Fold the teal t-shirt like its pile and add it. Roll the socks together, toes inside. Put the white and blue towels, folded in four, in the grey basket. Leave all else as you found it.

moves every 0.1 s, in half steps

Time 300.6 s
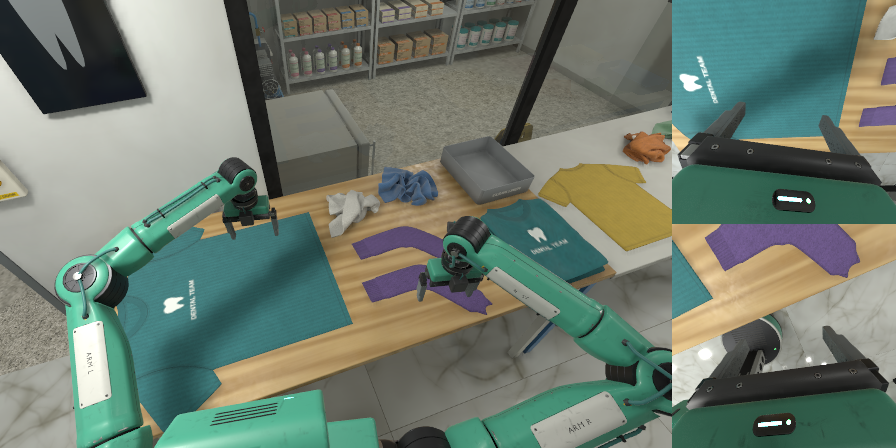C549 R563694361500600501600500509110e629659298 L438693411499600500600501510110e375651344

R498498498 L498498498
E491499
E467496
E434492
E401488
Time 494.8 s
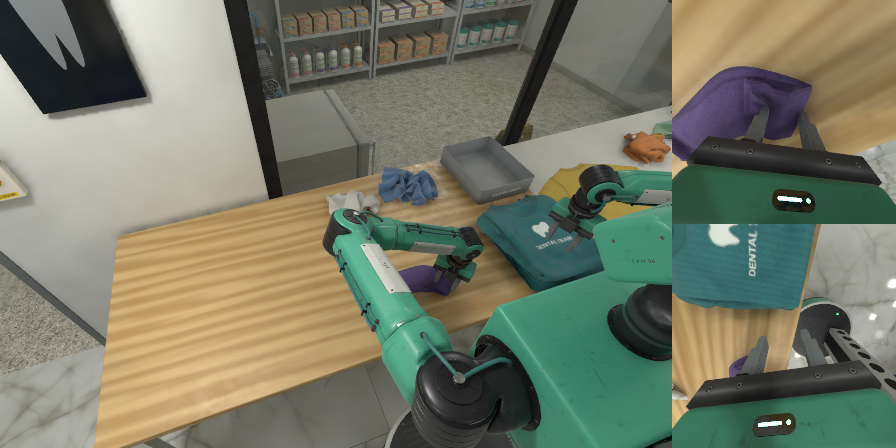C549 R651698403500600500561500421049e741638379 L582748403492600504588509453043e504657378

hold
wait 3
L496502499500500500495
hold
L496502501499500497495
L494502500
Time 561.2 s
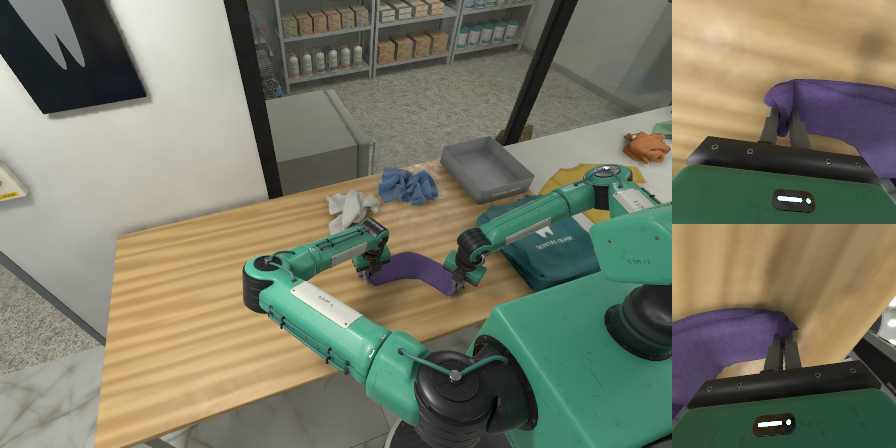C549 R590748399500600500576500435005e676662420 L522748410500600500595500532016e462659347

L493496496500500500509
L493496496
L493498496500500500508
L493498496e498492499
L491498495500500500508
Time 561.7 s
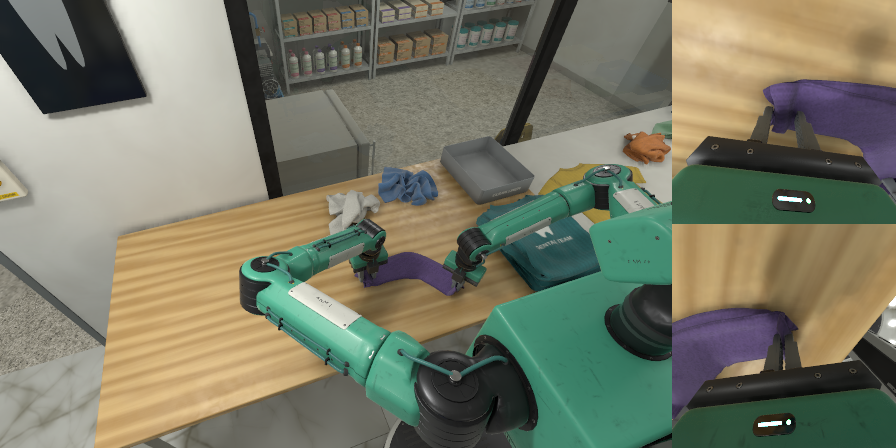C549 R590748399500600500576500435005e676662420 L520747409500600500595500532041e461658346

L491496495
L493496496
hold
hold
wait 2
R501496498497500497500 L501490498
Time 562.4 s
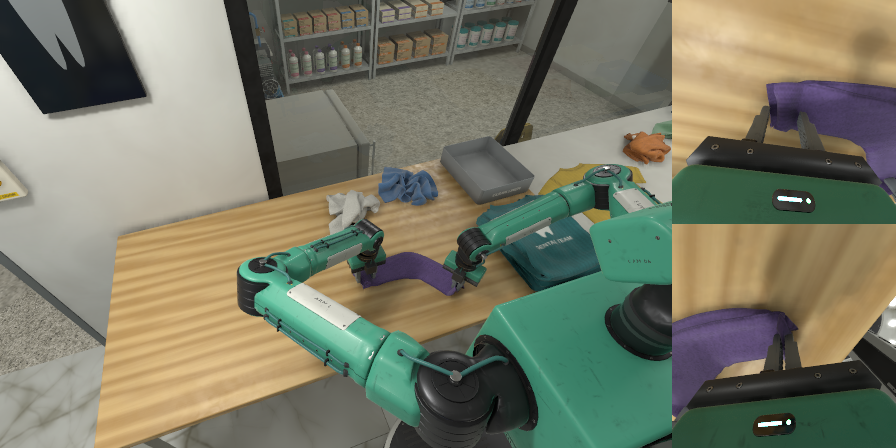C549 R590748399500600500576500435005e676662420 L518747409500600500595500532041e460657345

R501492498494500494500 L501482498
R500490500493498489500 L499472497
R500488500492498487500 L499466497
R500486500488498484500 L497462497500502500500
R500486500485496483500 L495458496
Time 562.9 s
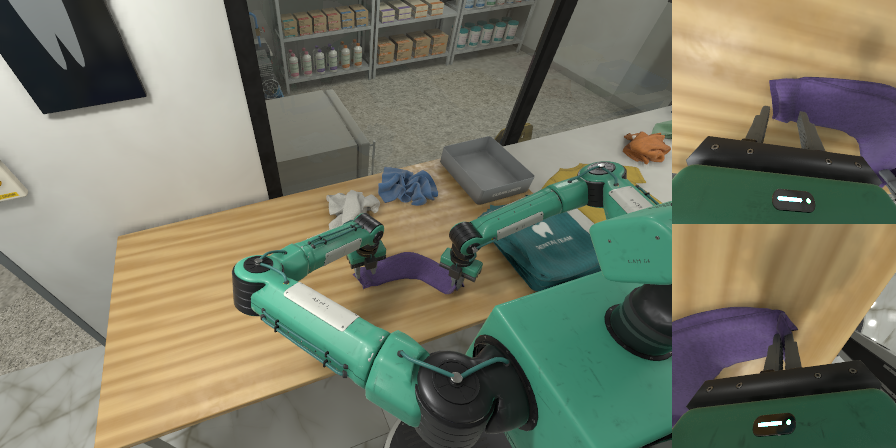C549 R590746399509599493577489437005e671661421 L518741408500600500595500531041e458654344

R497490501483498480500 L492458493501504503500
R497494501484498478500 L491464489499508502500
R495496503484500478500 L489466482500510500500
R494494505483500480500 L488468473500512500500
R494494505483500480500 L487472467500512500500e481480473
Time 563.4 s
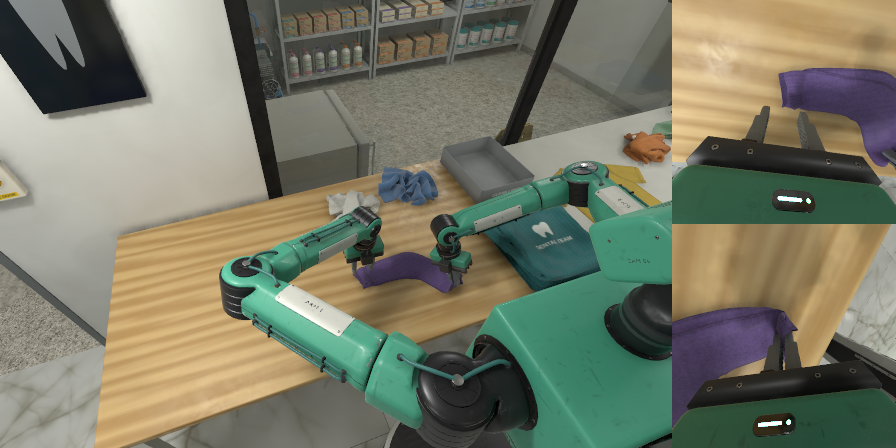C549 R589744400529593477573462442005e660661421 L515730405499600501597500524041e455649339

R494496505484500478500 L488472465500510500500
R494496505486500479500 L491472463500510500500
R494496505485500481500 L493474462500512500500
R494494505483500480500 L496476465500514500500
R494496505484500478500 L500478466500516500500
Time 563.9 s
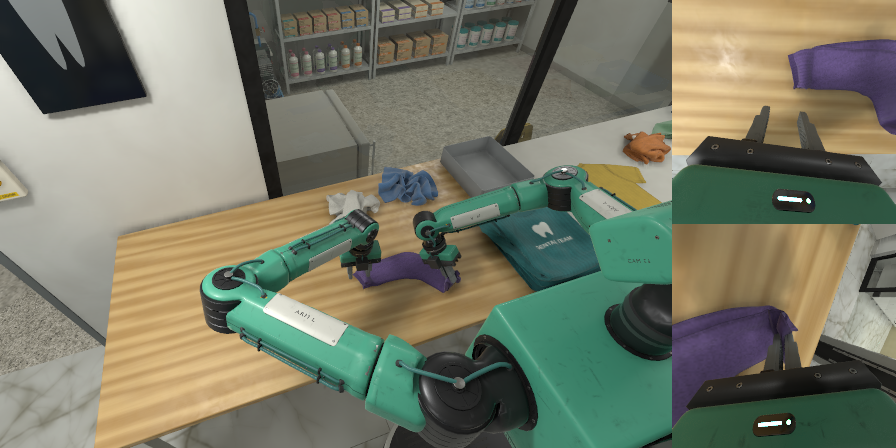C549 R587743402546580463563441450005e648664420 L512723395500600501599500513041e450645330

R494498505484500478500 L503478465500516500500
R496502505483498480500e440506490 L505478464500518500500
R496504505485498481500e438496489 L508478463499518502500
R494502505485500481500e435496486 L508480463497518501500
R496504505487500481500e440502483 L507484464498516499500
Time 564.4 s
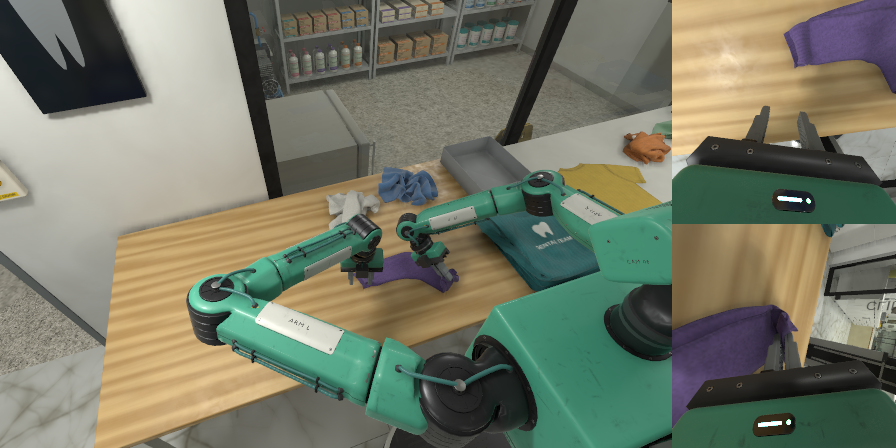C549 R585743403560565453551424460004e633665417 L513718386499600501600501498041e447643324

R496504505490500484500 L509488471500512500500
R497502501491500489500 L507490477500510500500
R500502500492500491500 L507492483500508500500
L505494491
hold
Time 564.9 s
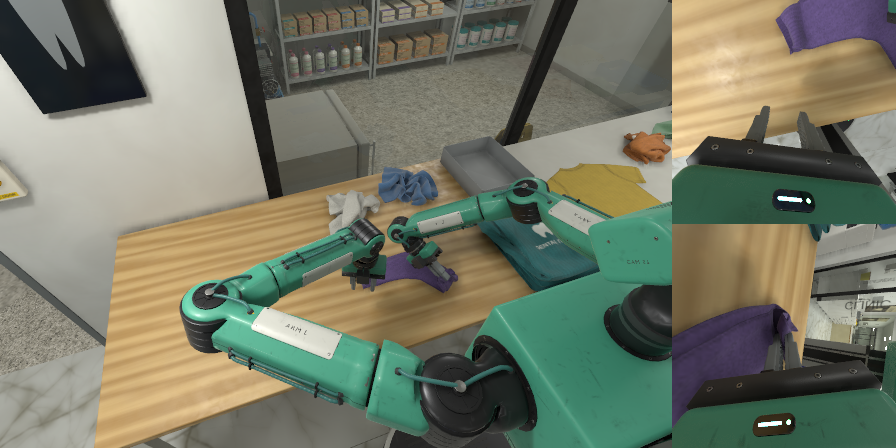C549 R583744404567552447541415467004e625668414 L514716380500600501599500487041e445642321

hold
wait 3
R504498501 L505500497
hold
L504498499
hold
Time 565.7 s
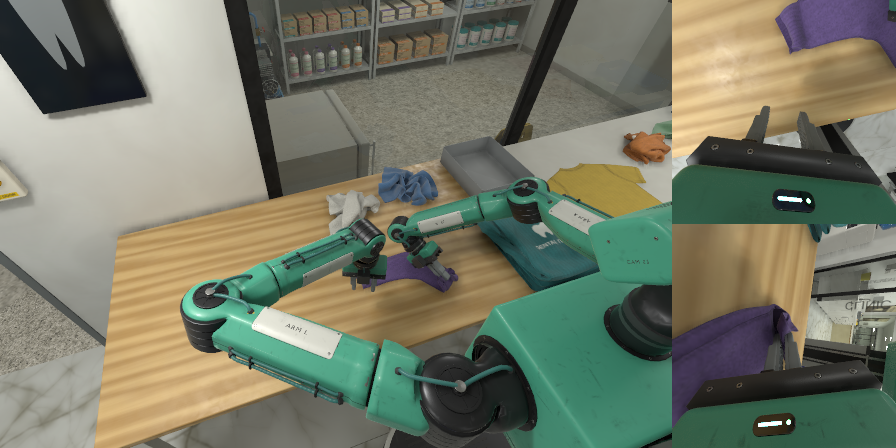C549 R584744405567553447541415467004e626668414 L514716380500600501599500488041e445642321

hold
R503498499500500500510
R503498499500500500513
R503496499
hold
R494498505503500503500
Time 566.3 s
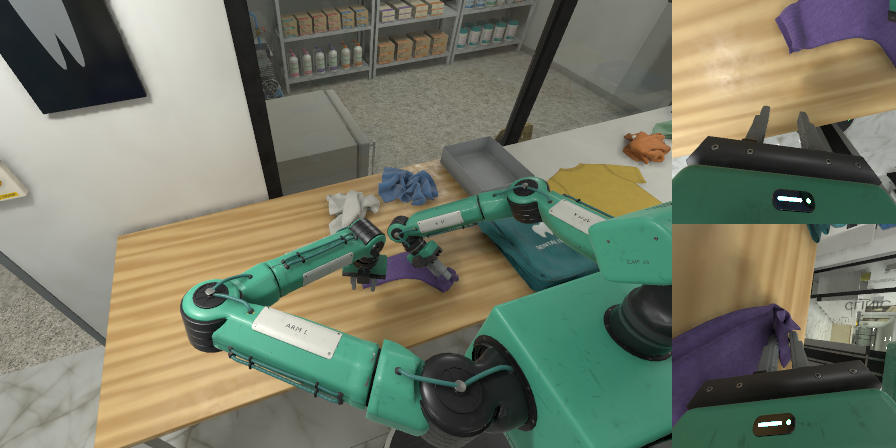C549 R584744405567553447541415467017e626668414 L514716380500600501599500488041e446642321

R484498512505500506500
R476498517507500511500
R472496521510500514505
R471482524515500519500
R474470521518500522509
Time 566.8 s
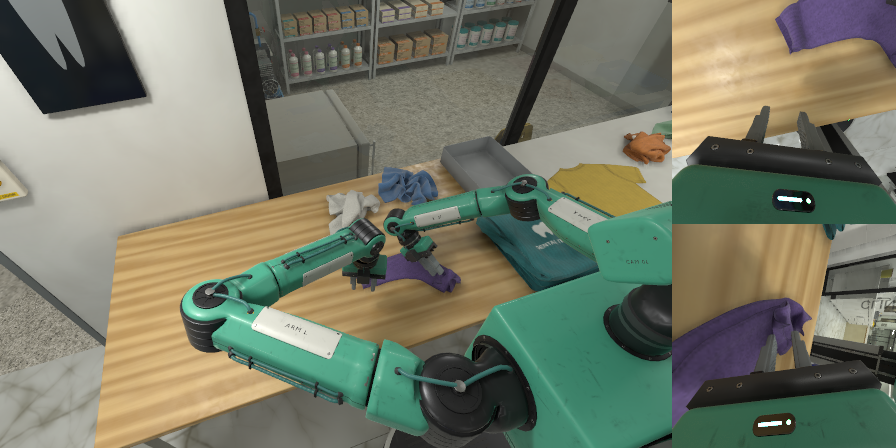C549 R577743410560564452550423460022e624664415 L514716380500600501599500488041e446642321

R484462516520500523500e527448519
R495460509518500522504e538446520
R511462506518502522500
R526468504519504521503
R541468503517504520500
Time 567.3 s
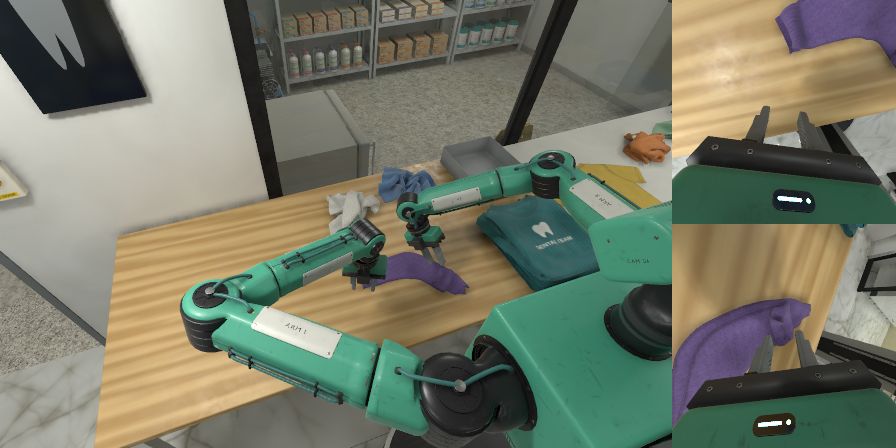C549 R577733413544583465564444447033e637650421 L514716380500600501599500488041e446642321

R551470504517504520503
R558470504517504520500
R560472504517504520503
R560474504517504520500
R560474504517504520500
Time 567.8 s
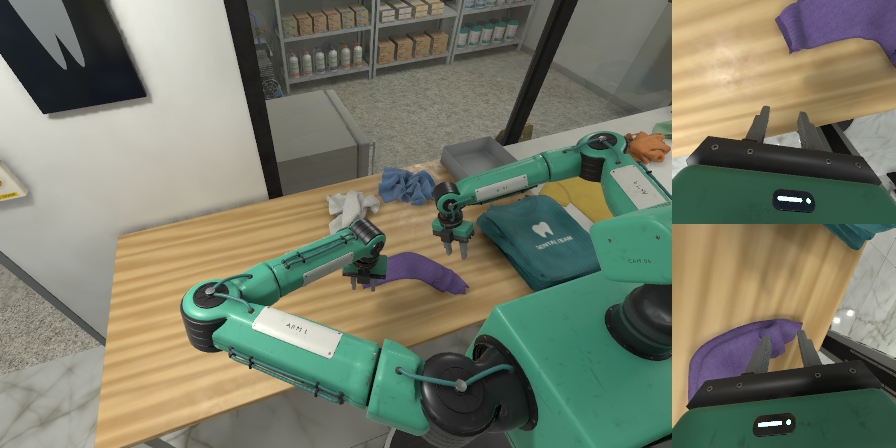C549 R591726415526594479570467437039e664639423 L515716380500600501599500488041e445642321

R556474501512504514500
R552474500508504509503e567476488
R551474499506506506500 Le503494505
R551476499505506506500
R553476498505504506500
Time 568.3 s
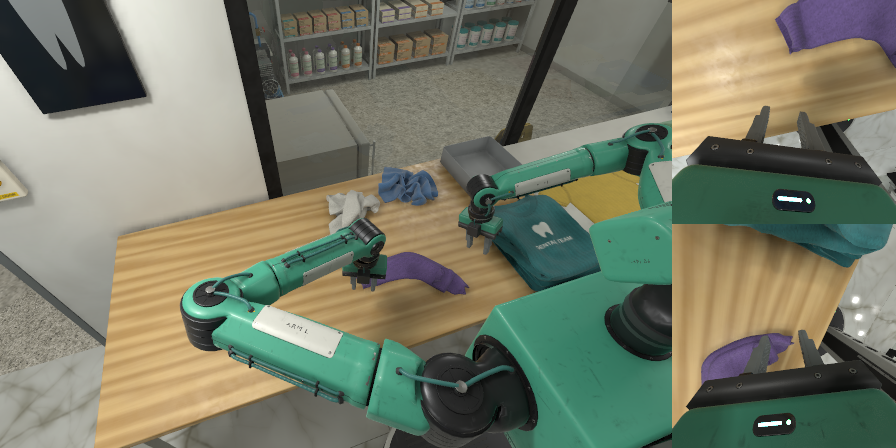C549 R606719415516598487570480432042e685633419 L514716380500600501599500488041e446641321

R554476496505504504500
R554476496505506504500
R554478496505506506503
R552478495505506506500
R552476495505504506500
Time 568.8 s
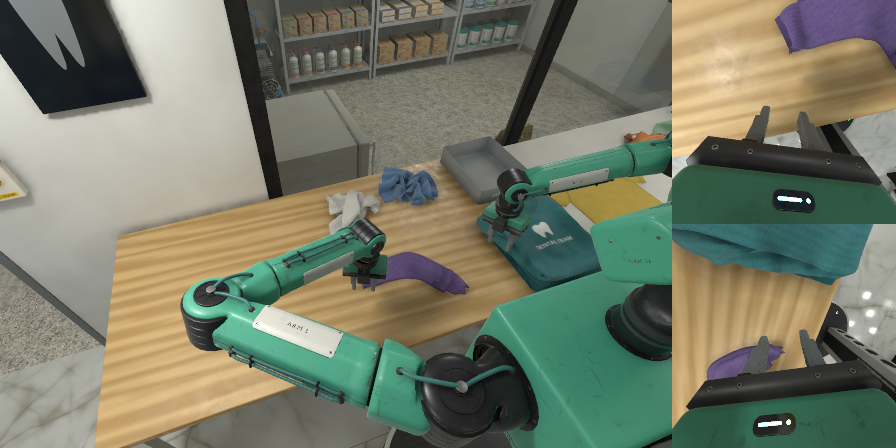C549 R620713415510599491567487427045e704630412 L515716380500600501599500488041e446641321

R554478494505504506500
R554480494505506504500
R554480494505506504500e557494459
R554480494505504506504
R554480494505504506500
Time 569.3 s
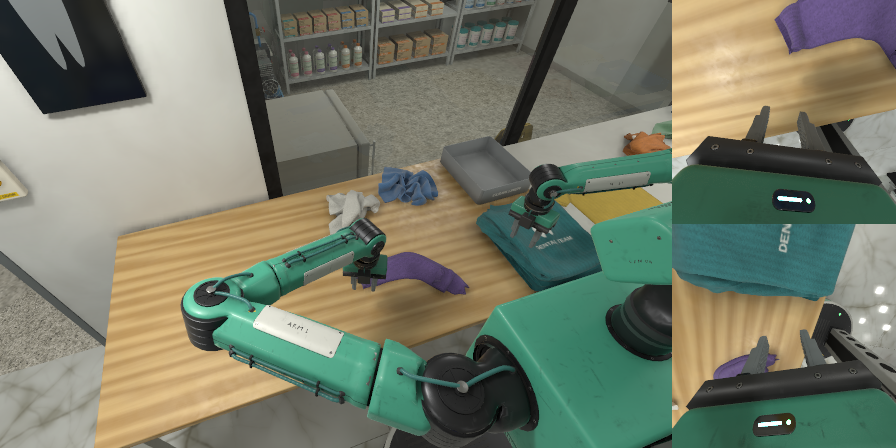C549 R635707414504600496565494424049e722630399 L515716380500600501599500488041e446641321

R554484494505506504500
R548486494505504504500
R540488494505504504500
R529490494503504503500
R520492496501502503500
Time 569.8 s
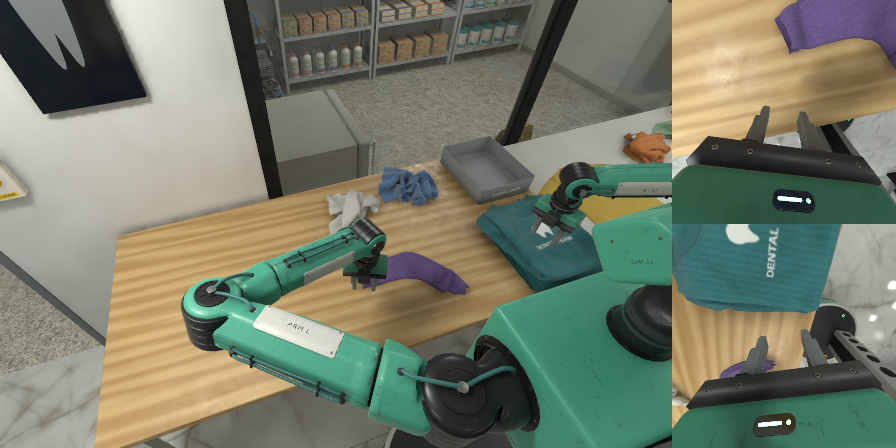C549 R647704413500600500561500421049e735633387 L515716380500600501599500488041e446641321

R511496497
hold
hold
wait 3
R499498497
hold
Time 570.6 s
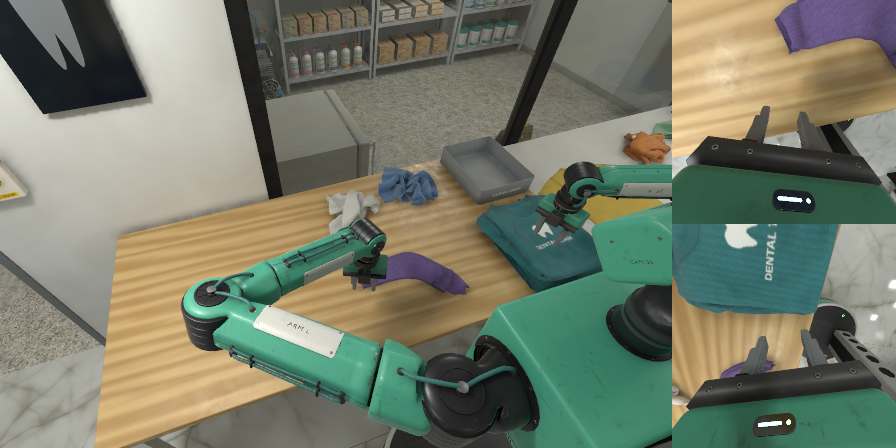C549 R648704413500600500561500421049e736633385 L515716380500600501599500488041e446641321

hold
hold
L516498503500502500500
L533498508
R501498498 L552500514500504500500
L565500519500506500500
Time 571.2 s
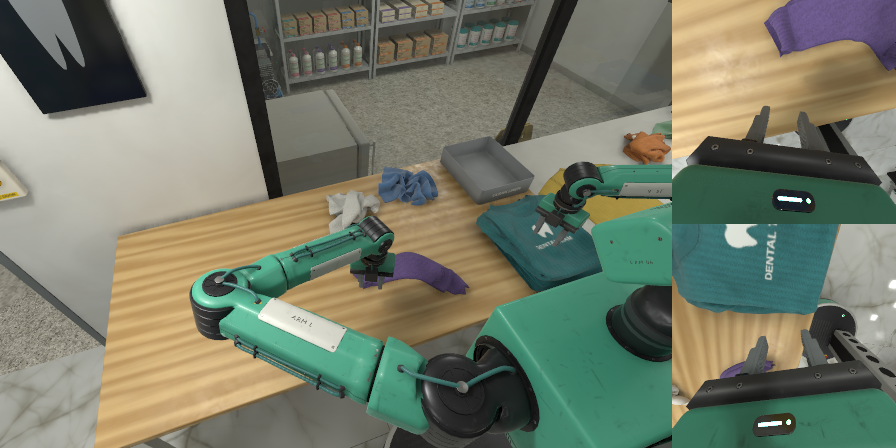C549 R648704413500600500561500421049e736633385 L521716382500600500599500486041e449642328

L579500523501508503500
L586500525501508503500e556498589
L590500526500508500500
L586502525500508500500
L581504522502508501500
